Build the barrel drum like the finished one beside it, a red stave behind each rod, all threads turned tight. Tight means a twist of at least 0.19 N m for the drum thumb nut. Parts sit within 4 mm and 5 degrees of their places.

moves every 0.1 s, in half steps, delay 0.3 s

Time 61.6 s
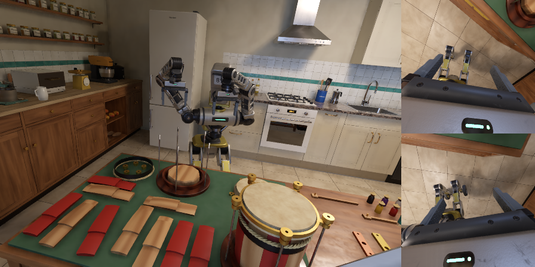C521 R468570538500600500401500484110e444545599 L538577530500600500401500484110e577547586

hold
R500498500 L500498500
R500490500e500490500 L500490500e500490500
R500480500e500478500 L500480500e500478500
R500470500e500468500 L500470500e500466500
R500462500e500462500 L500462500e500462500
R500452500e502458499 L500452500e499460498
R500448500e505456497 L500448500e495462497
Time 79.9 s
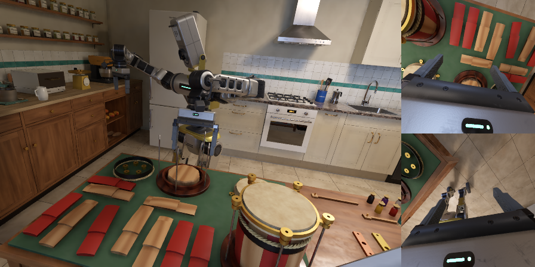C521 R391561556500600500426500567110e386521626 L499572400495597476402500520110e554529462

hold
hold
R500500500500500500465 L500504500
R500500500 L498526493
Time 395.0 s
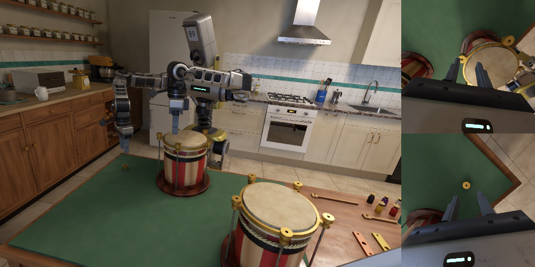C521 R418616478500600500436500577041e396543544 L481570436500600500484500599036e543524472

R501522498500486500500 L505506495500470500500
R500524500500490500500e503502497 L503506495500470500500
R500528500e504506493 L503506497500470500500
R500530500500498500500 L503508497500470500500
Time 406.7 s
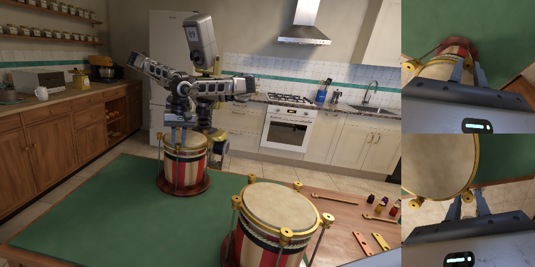C521 R479583486500600500400500492033e421518528 L484583433500600499400500508024e547528471

R500500500500378500500e493522494 L499500502500622500500e501506498
R500500500500378500500 L499500502501622498500
R499500502500378500500e497518495 L499500502501622498500
R499500502500378500500 L499500502500622500500
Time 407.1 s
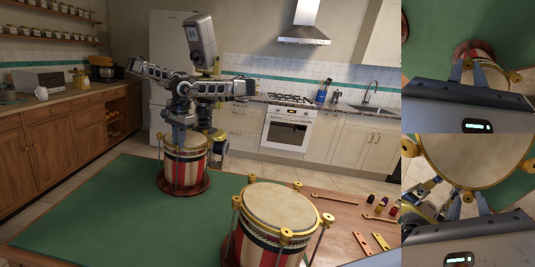C521 R479583486500600500444500417033e420523526 L484583433500600499444500583024e547530470

R500500500498378499500e497516497 L500500500500622500500e501506498
R500500500500378500500 L500500500500624500500
R500500500500378500500 L500500500500624500500
R500500500500378500500e499516496 L500500500500622500500e500502500
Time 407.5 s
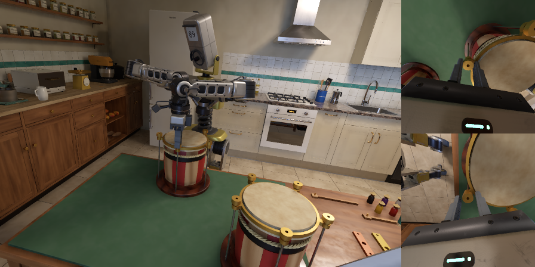C521 R479583486500600500530500404033e419527526 L484583433500600500529500596024e547531470

R500500500498378499500 L500500500500622500500
R500500500498378499500 L500500500500622500500
R500500500500378500500e499512498 L500500500500622500500
R500500500499378502500 L500500500500622500500
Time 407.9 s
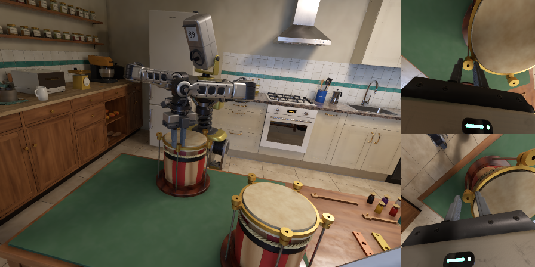C521 R479583486500600500593500463033e418531525 L484583433500600500593500537024e547533470

R500500500500378500500 L500500500500622500500e498500499
R501502502500386500466 L500500500500614500510
R500500500500428500500 L500500500500572500500
R500500500500472500500 L500500500500528500500
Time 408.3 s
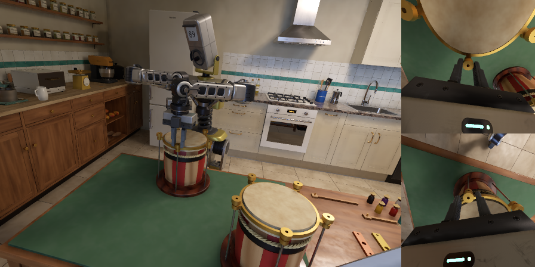C521 R479583486500600500587500550033e418534524 L484583433500600500587500451024e547534469

L500500500
R500500500500508500500 L500500500500492500500
R500500500500550500500e499486504 L500500500500450500500
R500500500500594500500 L500500500500408500500
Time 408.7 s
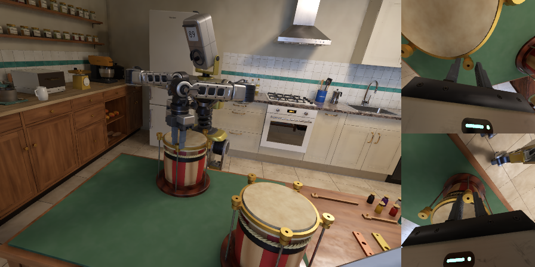C521 R479583486500600500566500575023e418536524 L484583433500600500566500425034e547534469

R500500500500618500500 L500500500500386500500e501490502
R500500500500622500500 L500500500500382500500
R500500500500622500500 L500500500500380500500
R500500500500622500500e501482504 L499500502501380498500
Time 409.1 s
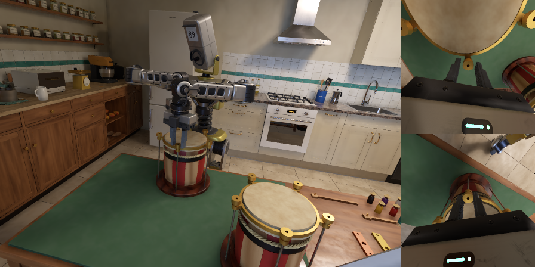C521 R479583486500600500596500527022e418533524 L484584433500600500596500472034e547534469

R500500500500622500500 L500500500501382498500e495492503
R500500500500622500500 L500500500500382500500
R500500500500622500500 L501500498500382500500
R500500500500622500500e503482505 L500500500500380500500e501492502
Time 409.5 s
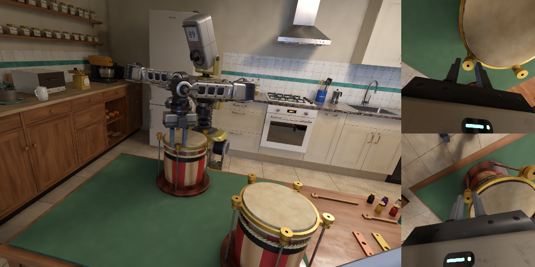C521 R479583486500600500581500442022e419530525 L484584433500600500583500555034e546533470

R500500500500622500500 L500500500500380500500
R500500500500622500500e505476505 L500498500500382500500
R500500500500622500500 L500500500500382500500
R500500500500622500500 L500500500500382500500e501486504
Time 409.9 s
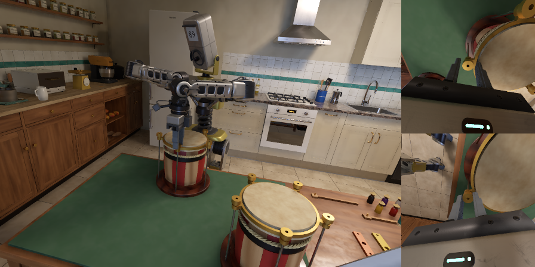C521 R479583486500600500506500400022e419526526 L484583433500600500511500599034e547531470

R500500500500624500500 L500500500500382500500
R500500500500622500500e507476506 L500500500500380500500
R500500500500622500500 L500502500500380500500
R500500500500622500500e509474506 L500500500500382500500
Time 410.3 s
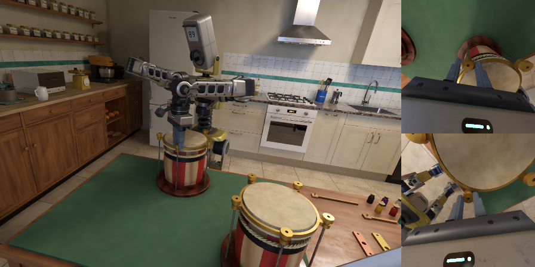C521 R479583486500600500426500433022e420522527 L484583433500600500432500573034e546529470

R500500500500622500500 L500498500500382500500
R500500500500622500500e510472509 L500498500500382500500e499488504
R500500500500622500500 L500500500500380500500
R500500500500622500500e514470510 L500500500500380500500
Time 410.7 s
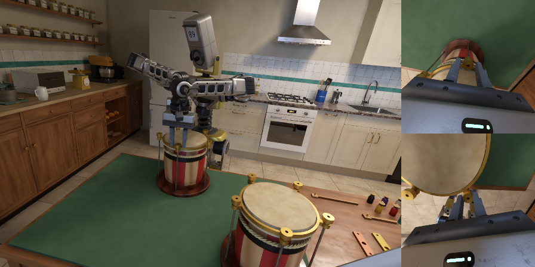C521 R479583486500600500401500516022e422517528 L484583433500600500400500495034e546528471

R500500500500622500500 L500500500500382500500
R500500500500622500500e518468511 L500500500498382499500e499486504
R500500500500622500500 L500500500498382499500
R500500500500614500512 L500500500500390500466
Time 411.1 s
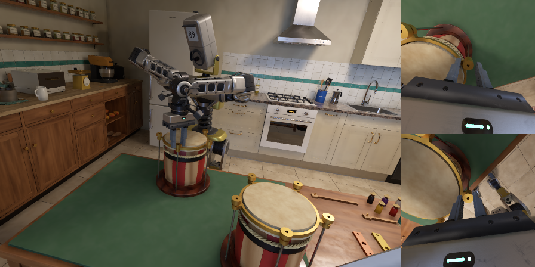C521 R479583486500600500450500587022e425511530 L484583433500600500440500420034e546526471

R500500500500574500500 L500500500500430500500e499492504
L500500500500472500500
hold
hold
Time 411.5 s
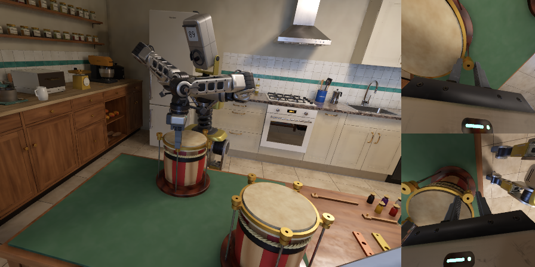C521 R479583486500600500524500597034e428505532 L484583433500600500508500400023e545524472

hold
R500500500500450500500e494508498 L499500502500550500500
R500500500500402500500 L499500502500598500500
R500500500500380500500 L499500502500616500500e503510495
R498500499500378500500 L499500502502618501500
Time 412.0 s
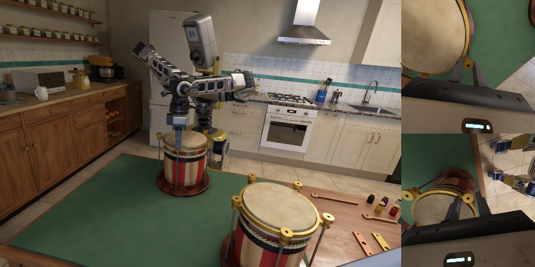C521 R479583486500600500522500598034e428506531 L484583433500600500507500400023e545524472

R500500500498378499500e484528491 L499500502502620501500e501508496
R500500500498378499500 L499500502500620500500
R500500500500378500500 L499500502500618500500
R500500500500378500500e489526493 L499500502501618498500e499510498
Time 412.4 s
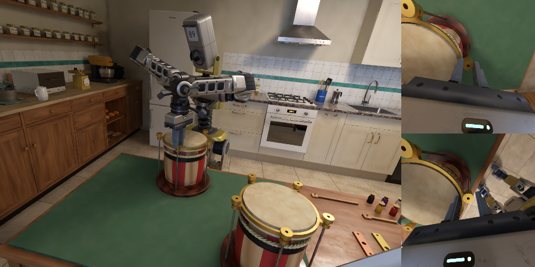C521 R479583486500600500439500580034e424513529 L484583433500600500430500429022e546526471

R500500500500378500500 L499500502501620498500
R499500502499378502500 L499500502501620498500e498506499
R498500501499378502500 L499500502501618498500
R499500502500378500500e493520496 L499500502501618498500
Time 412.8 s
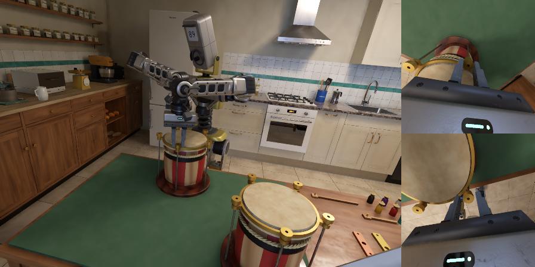C521 R479583486501600500400501503034e421518528 L484584433500600499400500508022e547529470

R500500500500378500500 L499500502501620498500
R500500500500378500500 L499500502500620500500e501506498
R500500500500378500500 L499500502500618500500
R500500500500378500500e497516497 L500500500500618500500
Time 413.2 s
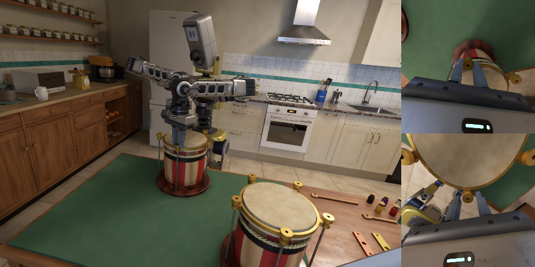C521 R479583486500600500435500424034e419523526 L484584433500600500442500581022e547530470

R500500500500378500500 L500500500500620500500
R502500501500378500500 L500500500500620500500e500502500
R500500500498378499500 L500500500500618500500
R499500502500378500500e499510498 L500500500500618500500
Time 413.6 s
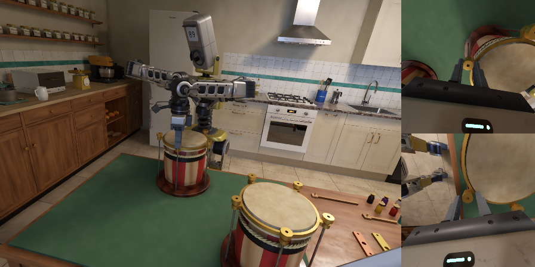C521 R479583486500600500519500402034e419528525 L484584433500600500524500597022e547532470

R500500500500378500500 L500500500500618500500
R500500500500378500500 L500500500500618500500
R500502500498378499500e499516498 L500500500500620500500e500502500
R500500500498378499500 L500500500498620499500
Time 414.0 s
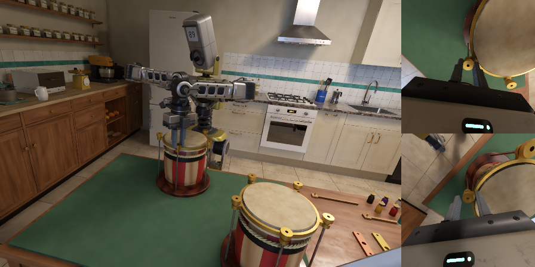C521 R479583486500600500588500453034e418531525 L484584433500600500590500544022e547533469

R500500500500378500500 L500500500498618499500
R500500500500386500466e501508498 L500500500500610500512
R500500500500428500500 L500500500500572500500
R500500500500472500500
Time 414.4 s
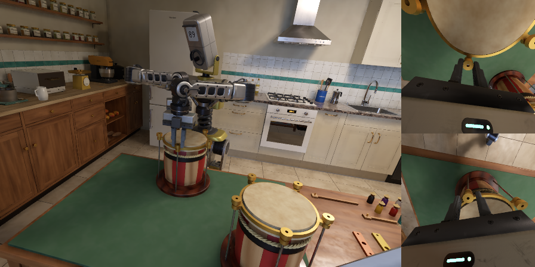C521 R479583486500600500592500540034e418535524 L484584433500600500592500460022e547534469

hold
R498500499500508500500 L500502500500492500500
R498500499500550500500 L500502500500458500500e500494500
R498500499500596500500 L500500500500420500503
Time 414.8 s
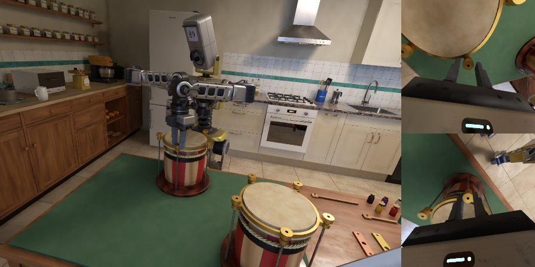C521 R480583486500600500566500575022e418535524 L484584433500600500567500425034e547535469

R500500500500618500500 L498498499500400500500
R500500500500622500500e501484502 L500500500500396500500e498494501
R500500500500622500500 L500500500500394500500
R500500500500622500500 L500498500500394500500
